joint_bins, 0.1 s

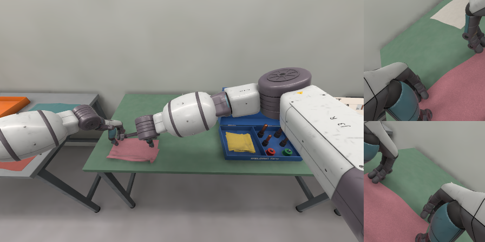R joints 108 12 -111 102 -139 71 -81, 665 162 47, 0 0 -100, 99 11 0, 35, tips 21 30 153, 30 86 154, 6 86 154. L joints 85 66 -82 104 58 -54 38, 682 361 25, -18 3 -98, -97 14 19, 25, tips 22 -37 152, 30 -81 154, 6 -84 154. Torso joints 479. Base. Head 0 44. Camera 199 0 645, 72 0 -69, 0 -100 0

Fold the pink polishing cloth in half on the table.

127 127 128 126 128 127 128 76 128 128 128 128 128 128 128 128 128 125 130 129 130 123 135 131 65 128 128 128 128 128 128 128 128 128 128 128 128 128 128 128
